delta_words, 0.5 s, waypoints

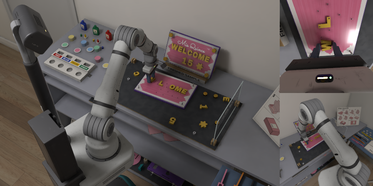R -1 1447 1414, 0 100 0, -48 0 -88, 42. Base. Camera 1487, -3 74 67, 100 5 0

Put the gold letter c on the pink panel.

R left 43 up 41 away 32 cw 19 open 5 B501500500
